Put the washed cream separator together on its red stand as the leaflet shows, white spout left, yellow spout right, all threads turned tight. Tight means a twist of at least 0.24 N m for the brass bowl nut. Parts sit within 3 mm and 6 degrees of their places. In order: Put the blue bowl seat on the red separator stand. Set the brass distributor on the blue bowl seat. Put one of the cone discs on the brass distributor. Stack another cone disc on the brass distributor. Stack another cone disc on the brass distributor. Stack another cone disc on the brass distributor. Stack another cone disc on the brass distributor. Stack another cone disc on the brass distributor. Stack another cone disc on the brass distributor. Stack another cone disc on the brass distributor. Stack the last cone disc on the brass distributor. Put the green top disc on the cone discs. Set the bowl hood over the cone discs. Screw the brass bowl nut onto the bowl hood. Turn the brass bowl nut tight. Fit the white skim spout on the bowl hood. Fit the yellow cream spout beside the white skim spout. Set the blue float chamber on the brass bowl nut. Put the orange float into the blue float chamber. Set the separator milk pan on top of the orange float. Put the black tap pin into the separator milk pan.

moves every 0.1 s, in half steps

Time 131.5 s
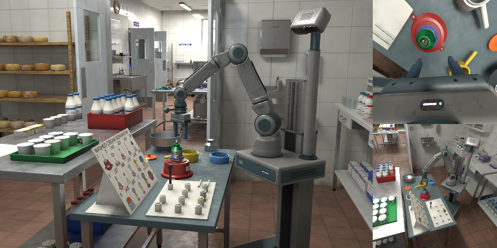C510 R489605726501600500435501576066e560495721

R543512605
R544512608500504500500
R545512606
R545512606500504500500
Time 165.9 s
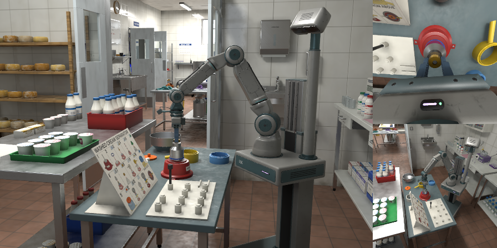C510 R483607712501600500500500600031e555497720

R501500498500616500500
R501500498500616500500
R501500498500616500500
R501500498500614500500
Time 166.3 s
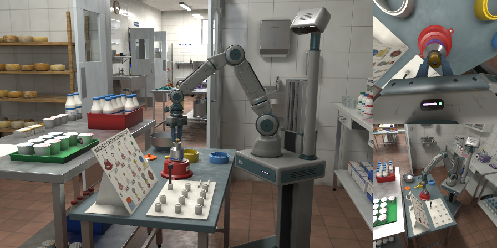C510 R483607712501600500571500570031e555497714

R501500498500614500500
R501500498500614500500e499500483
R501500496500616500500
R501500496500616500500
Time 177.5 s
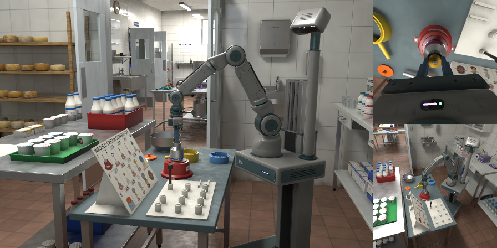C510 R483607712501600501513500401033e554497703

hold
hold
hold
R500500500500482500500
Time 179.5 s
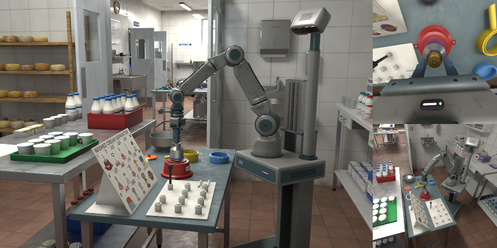C510 R483607712500600500512500599046e555497719

R501500498500384500500
R500500500500384500500e498506532
R500500500500386500500
R500500500500386500500
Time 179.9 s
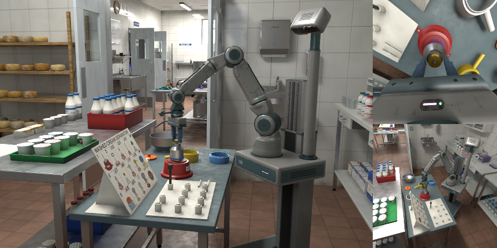C510 R483607712500600500437500578046e555498725

R500500500500386500500
R500500500500386500500e497512537
R500500500500386500500
R500500500502384501500
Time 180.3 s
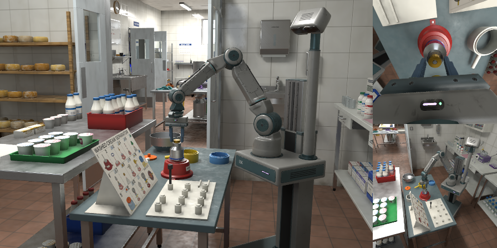C510 R483607712500600499401500511046e555501731

R500500500502384501500
R500500500501386498500e495520544
R499502502501386498500
R500502500500386500500
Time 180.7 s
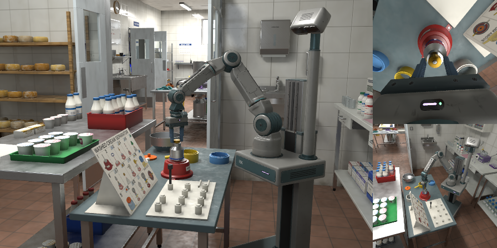C510 R483607712501600500417501445046e554504739

R501500498500386500500
R500500500500388500500
R499500502500392500500e493532548
R500500500500412500500
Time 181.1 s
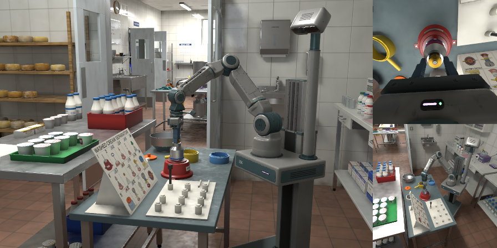C510 R483607712500600500487500401046e553509748

R500500500500436500500
R500500500500462500500
R500500500500478500500
hold
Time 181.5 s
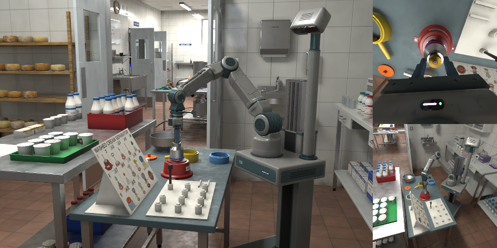C510 R483607712500600500512500401046e552512752

hold
hold
R500500500500500500460
R500500500500500500460
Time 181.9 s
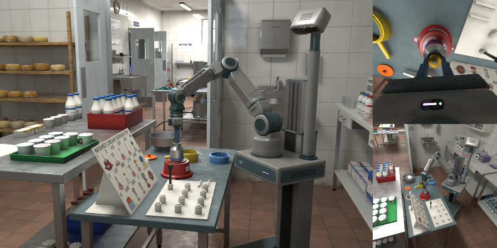C510 R483607712500600500513500401031e552512752

R500500500500500500469
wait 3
R500500500500520500500
R500500500500546500500
R502500501501578498500
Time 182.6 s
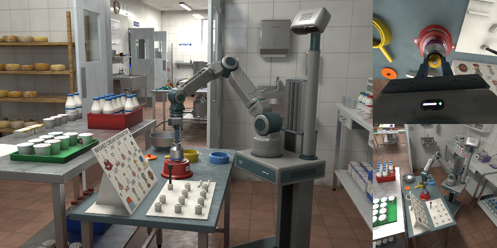C510 R483607712500600500504500400031e552511750

R503500499501600498500
R503500499500614500500e505472456
R503500499500618500500
R503500499500618500500
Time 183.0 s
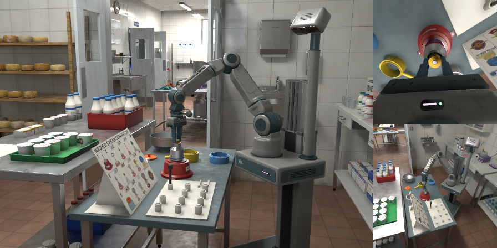C510 R483607712500600500432500427031e554505742

R503500499500620500500
R503500499500620500500
R501500498500620500500
R501500498500620500500e503486463
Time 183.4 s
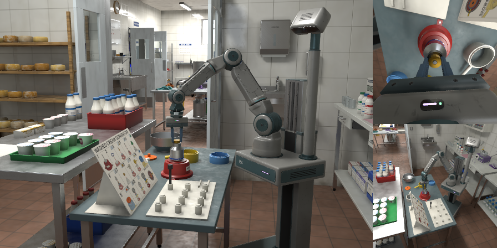C510 R483607712501600500400501500031e554501733

R501500498500620500500
R501500498500620500500
R501500498502620501500
R503500499502620501500
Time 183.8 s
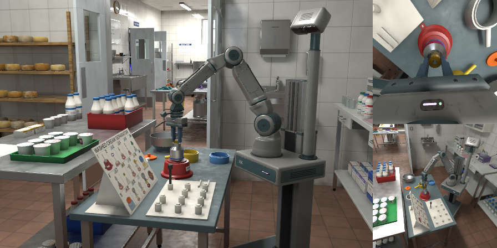C510 R483608712501600500425501566031e554499725

R503500499502620501500
R502500501502620501500e503494473
R502500501502620501500
R502500501502620501500
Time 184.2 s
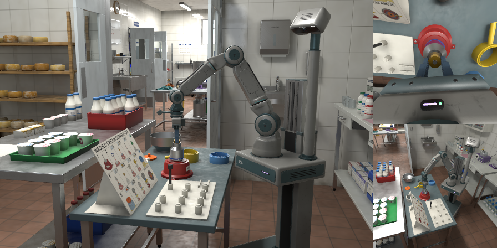C510 R483608712501600500508500600031e555498720

R501500498502620501500
R501500498502620501500
R501500498502620501500
R501500498502620501500
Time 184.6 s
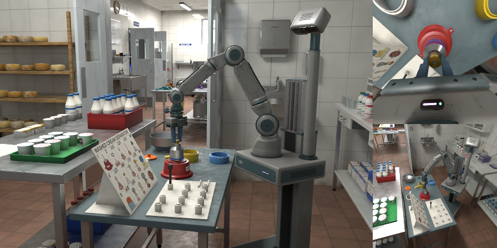C510 R483608712501600500578499562031e555497714

R502500501502620501500e502498479
R502500501502620501500
R502500501500620500500
R503500499500620500500
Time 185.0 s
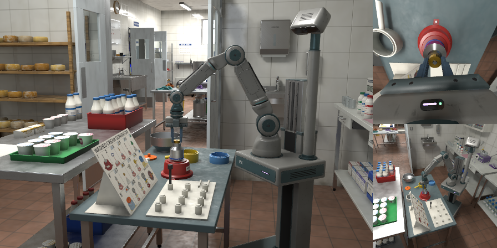C510 R483608712501600500599499485031e555497710

R503500499500618500500
R503500499500602500500
R503500499500584500500
R503500499500570500500
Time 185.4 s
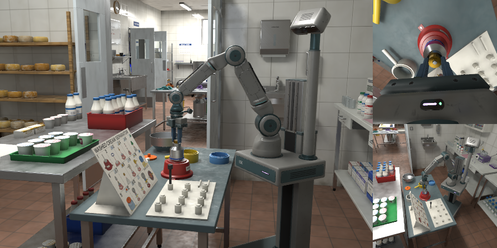C510 R483608712501600500565500424031e554497705

R503500499500564500500
R503500499500554500500
R503500499500544500500
R501500498501534498500
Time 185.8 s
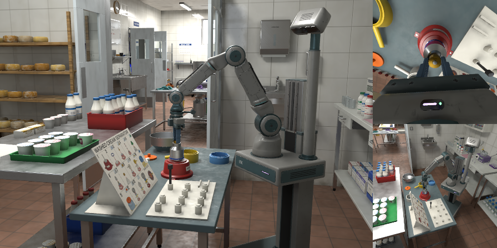C510 R483608712500600501537500407031e554497703

R501500498501526498500
hold
R500500500500510500500
hold
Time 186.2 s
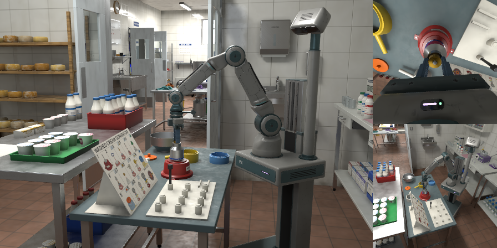C510 R483608712501600501525501403031e554497702

hold
R501500498500506500519
hold
hold
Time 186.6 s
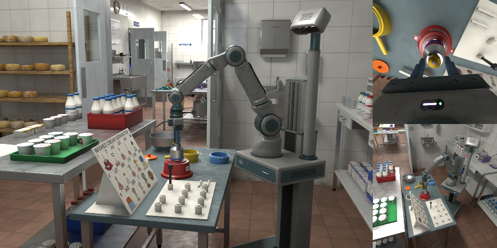C510 R483608712501600501523501403050e554497702

hold
R500500500500500500500
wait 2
R499480502500500500540e511492509
R496460502500496500540
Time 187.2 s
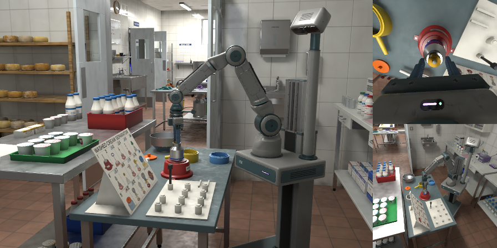C510 R483605712501600501523501403068e555497702

R485448505500484500540
R471454505500470500526
R451470509500448500500
R441488514500428500500
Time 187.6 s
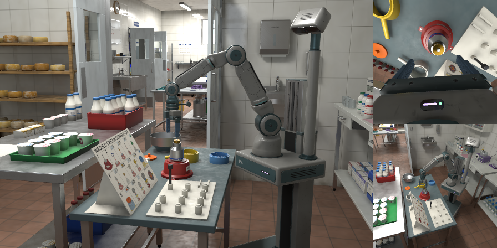C510 R478598713501600501541501409110e555496704

R435504515500416500500
R436514513500414500500
R437518512500414500500
R437520512500414500500
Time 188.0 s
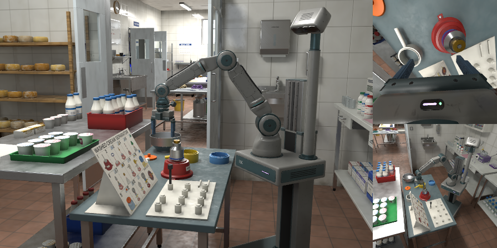C510 R463600716501600501589500453110e545502708

R437522512500412500500e449542534
R439522513500412500500
R438522514500414500500
R437522512500414500500
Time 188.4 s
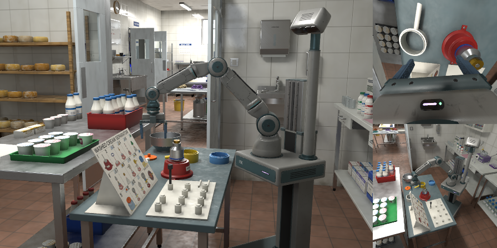C510 R451605719501600501599499511110e534511714

R437524512499414502500
R439526513500414500500
R441528514500414500500
R443532510500414500500
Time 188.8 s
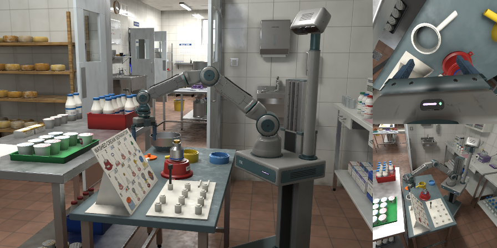C510 R441609721501600501580499560110e524523719

R446540510500416500500
R448548509500422500500
R461554508500442500500
R475552505499464502500
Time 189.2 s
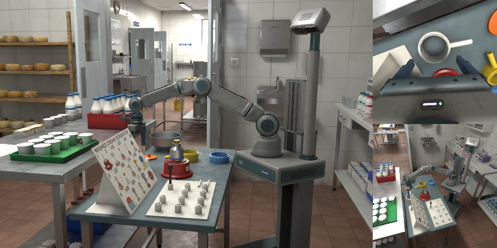C510 R430620723502600501538499593110e516537722

R489536502499484502500
R496520499
R500508500
hold
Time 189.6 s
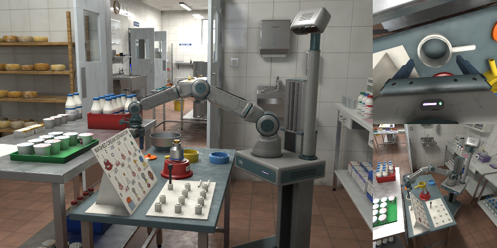C510 R429624723501600500533499594110e514540723

hold
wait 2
R500520500e497508508
R500542500e493518507
R500558500e489524505
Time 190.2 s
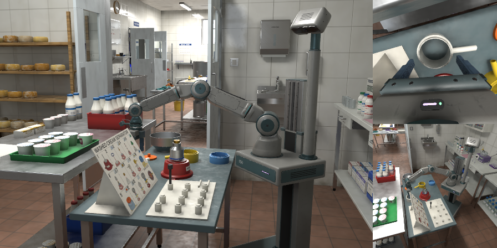C510 R430628724501600500534499594110e513542724

R500556500502500501500e489524502
R500540500
R502524501
hold
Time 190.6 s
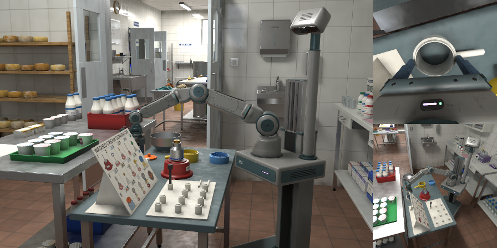C510 R429636724501600501534499594110e512545724

hold
hold
hold
R500500500500500500489
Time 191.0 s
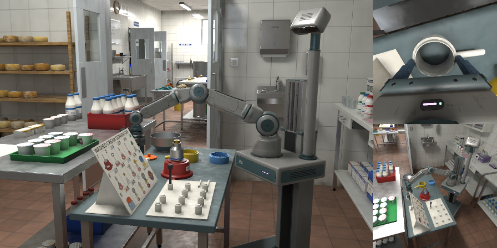C510 R430637724500600501534499594109e512545724

hold
hold
hold
R500500500500500500493
R500500500500500500504
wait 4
R500480500500498500500
R501458498500494500500
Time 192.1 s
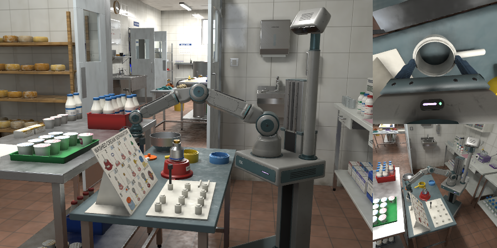C510 R430634724501600501533499594103e512545724

R508432498500476500500
R519422496500456500500
R525422495500436500500
R530432494500422500500
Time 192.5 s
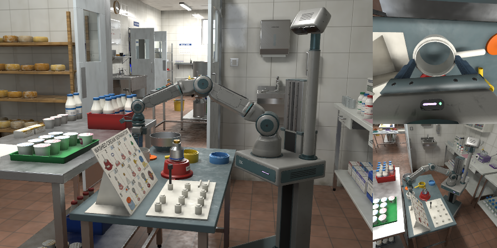C510 R433620723500600501500499600103e517536725

R530442494501416498500
R532446495501416498500
R533448493500418500500
R535450494500420500500e534464525
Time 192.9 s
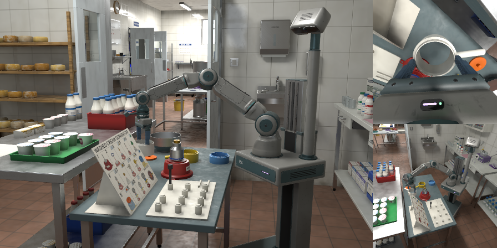C510 R439611722500600501452500588103e523527729

R533454493500426500500e532468524
R533458493501430498500
R534458491500426500500
R539454492500420500500
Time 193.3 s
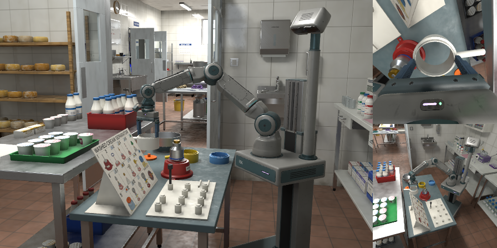C510 R446601720500600500411500546103e530521733

R542452491500418500500
R544456491501418498500
R547460490501416498500e540474524
R550462490498416499500
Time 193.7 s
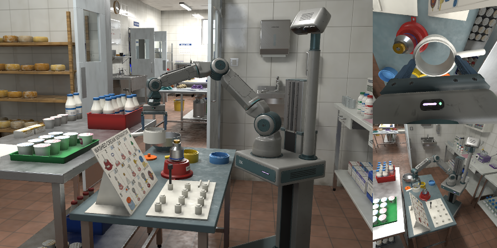C510 R455592718501600500400501490103e538514736

R552464491498416499500
R553468489500418500500
R553474489500422500500
R552480491501428498500
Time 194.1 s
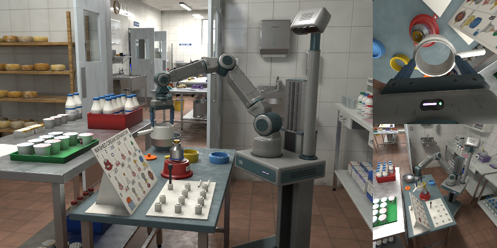C510 R465586716500600499420500439103e547509740

R540488493501444498500
R532494492500456500500
R536496493498452499500e525494521
R549498491498440499500e531494525
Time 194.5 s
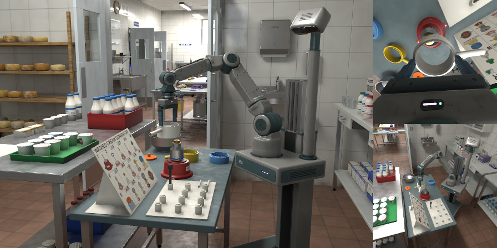C510 R473584714501600499447500415103e553506742

R556510491498438499500
R554526487500446500500
R539550492500464500500
R522568495500480500500
